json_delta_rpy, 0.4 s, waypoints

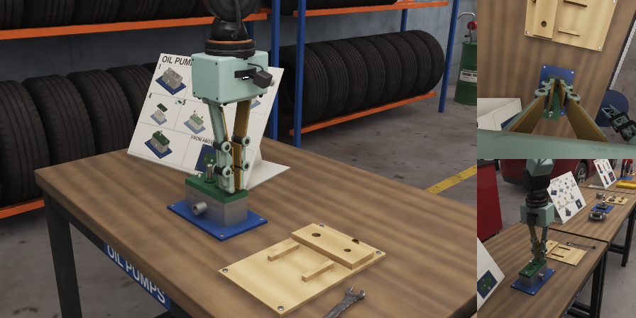R 764 234 102, 0 0 -100, -65 -76 0, 12. Base. Camera 873 -644 467, -10 93 -34, 99 11 -1

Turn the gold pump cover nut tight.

{"arm": {"position": {"x": 0.0, "y": 0.0, "z": -0.1}, "rotation": {"roll": 0.0, "pitch": 0.0, "yaw": -38.1}, "grip": 0.00}, "base": {"forward": 0.0, "left": -0.1, "turn_left": 0.0}}
